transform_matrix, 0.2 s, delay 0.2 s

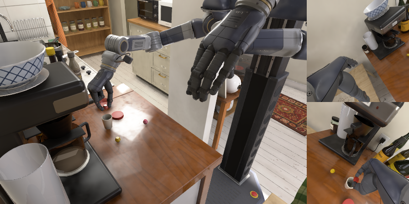R 643 -235 1022, -1 17 -98, 100 9 0, 7, tips 15 31 124, 16 61 125, 7 45 63, -10 43 56, -22 42 51. L 563 165 1269, 0 0 -100, -100 0 0, 96, tips 15 12 123, 21 -106 124, 4 -106 125, -13 -107 122, -28 -104 102. Camera 881 381 1462, -51 -66 -56, -79 61 -1
right matrix: -0.091 0.996 -0.014 0.643 0.981 0.092 0.173 -0.235 0.174 0.002 -0.985 1.022; gripper: 0.007; thumb: 0.015 0.031 0.124; index: 0.016 0.061 0.125; middle: 0.007 0.045 0.063; ring: -0.010 0.043 0.056; little: -0.022 0.042 0.051
left matrix: -0.001 -1.000 -0.002 0.563 -1.000 0.001 0.002 0.165 -0.002 0.002 -1.000 1.269; gripper: 0.096; thumb: 0.015 0.012 0.123; index: 0.021 -0.106 0.124; middle: 0.004 -0.106 0.125; ring: -0.013 -0.107 0.122; little: -0.028 -0.104 0.102

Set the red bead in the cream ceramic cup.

right matrix: -0.091 0.996 -0.014 0.643 0.981 0.092 0.173 -0.232 0.174 0.002 -0.985 0.995; gripper: 0.000; thumb: 0.016 0.043 0.121; index: 0.017 0.051 0.122; ring: -0.011 0.043 0.056; little: -0.021 0.041 0.052
left matrix: -0.001 -1.000 -0.001 0.563 -1.000 0.001 0.001 0.165 -0.001 0.001 -1.000 1.269
